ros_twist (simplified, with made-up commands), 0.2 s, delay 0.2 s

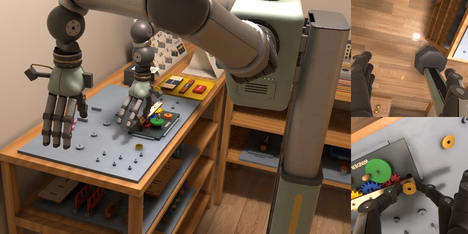R 441 -191 82, 0 1 -100, 43 90 1, 21, tips 0 -21 145, 23 94 136, 0 18 147, -23 89 139. L 447 393 325, 0 0 -100, 0 -100 0, 126, tips 0 76 145, 23 -74 147, 0 -74 147, -23 -74 147. Base. Camera 48 1258 806, 16 -89 -43, -98 -21 6

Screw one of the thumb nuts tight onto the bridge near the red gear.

right_twist: {linear: {x: 0.006, y: -0.001, z: -0.002}, angular: {x: -0.03, y: -0.02, z: -2.08}}
right_gripper: {position: 0.006}
right_thumb: {thumb_x: 0.000, thumb_y: 0.000, thumb_z: 0.000}
right_index: {index_x: 0.000, index_y: 0.000, index_z: 0.000}
right_middle: {middle_x: 0.000, middle_y: 0.000, middle_z: 0.000}
right_ring: {ring_x: 0.000, ring_y: 0.000, ring_z: 0.000}
left_twist: {linear: {x: 0.000, y: 0.000, z: 0.000}, angular: {x: 0.00, y: 0.00, z: 0.00}}
left_gripper: {position: 0.126}
left_thumb: {thumb_x: 0.000, thumb_y: 0.000, thumb_z: 0.000}
left_index: {index_x: 0.000, index_y: 0.000, index_z: 0.000}
left_middle: {middle_x: 0.000, middle_y: 0.000, middle_z: 0.000}
left_ring: {ring_x: 0.000, ring_y: 0.000, ring_z: 0.000}
cmd_vel: {linear: {x: 0.000, y: 0.000}, angular: {z: 0.00}}
